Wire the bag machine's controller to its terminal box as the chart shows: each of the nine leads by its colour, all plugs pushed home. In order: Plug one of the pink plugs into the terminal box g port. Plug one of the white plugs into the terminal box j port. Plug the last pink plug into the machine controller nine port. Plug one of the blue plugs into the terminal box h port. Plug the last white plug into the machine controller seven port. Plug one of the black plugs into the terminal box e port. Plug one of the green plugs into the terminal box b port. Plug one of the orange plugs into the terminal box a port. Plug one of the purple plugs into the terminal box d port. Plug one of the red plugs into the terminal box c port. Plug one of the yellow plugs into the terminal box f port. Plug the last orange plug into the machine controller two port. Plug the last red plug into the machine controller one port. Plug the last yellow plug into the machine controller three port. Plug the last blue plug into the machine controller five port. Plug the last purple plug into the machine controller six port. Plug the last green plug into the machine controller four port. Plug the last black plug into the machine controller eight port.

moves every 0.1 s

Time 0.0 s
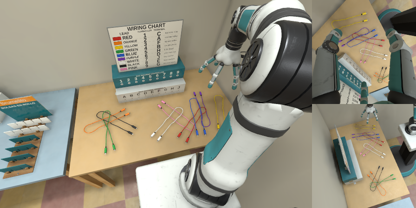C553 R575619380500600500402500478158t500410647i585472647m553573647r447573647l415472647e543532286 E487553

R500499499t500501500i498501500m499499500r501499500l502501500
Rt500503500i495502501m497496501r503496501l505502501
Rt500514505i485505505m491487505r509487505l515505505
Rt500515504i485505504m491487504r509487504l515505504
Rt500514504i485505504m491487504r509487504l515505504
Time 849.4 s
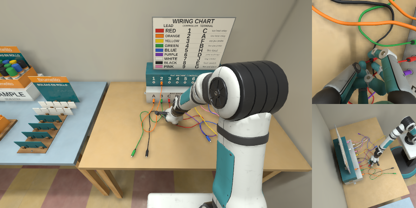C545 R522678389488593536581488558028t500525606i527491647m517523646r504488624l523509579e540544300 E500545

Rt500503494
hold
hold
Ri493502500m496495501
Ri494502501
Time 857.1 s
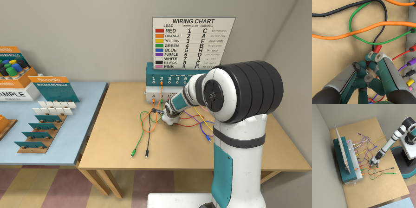C545 R520678388499593538594488533021t500524607i517494647m511515646r504488624l523509579e537543298 E500545

hold
Rt500503494
Rt500503494
Ri496503498
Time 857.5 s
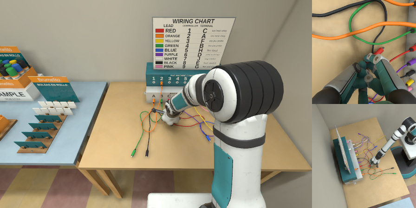C545 R520678388499593538594488533018t500525605i513495648m507512647r504489624l523509579e537543298 E500545

Ri495504497
Rt500503494i494505496
Rt500503494i493505495
Ri493505495
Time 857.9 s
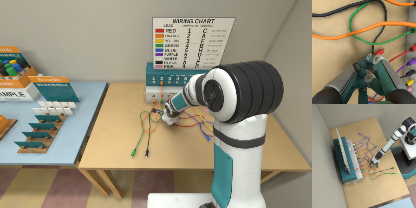C545 R520678388499593538594488533017t500525605i511496647m506512647r504489624l523509579e537543298 E500545

Rt500503493i497503498
Ri500501500m503496500
Rt500503494i501500501m505494500
Rm507492500
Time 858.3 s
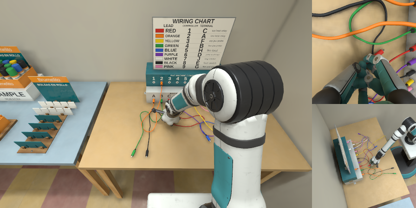C545 R520678388499593538594488533017t500525605i511496646m506512647r504489624l523509579e537543298 E500545

R501497499t500503494m507491499
R502495498500499501500t500504494i498502499m505491498
R504494497500497501500m500498498
R507496496500494500500t500503494i497503498m498501499
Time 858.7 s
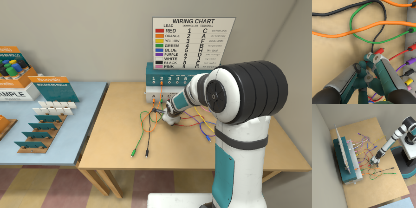C545 R521676387497593538593489535017t500525605i514493648m510508648r504489624l523510579e537543297 E500545

R508498495500492500500m497501499
R508499495500492500500
R506498496500494500500t500503494
Rt500503494
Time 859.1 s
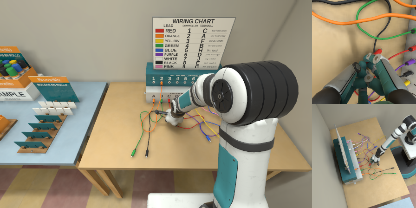C545 R523676386493593537589489545017t500525606i512494647m507511647r504489624l523509579e539542296 E500545

Rt500503494
R501500499i499502500
Rt500503494
hold
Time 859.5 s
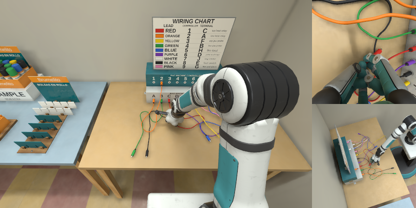C545 R524676386493593537588489545017t500525605i512494647m507511647r504489624l523510579e539542296 E500545

hold
hold
Rt500503494
Rt500503494
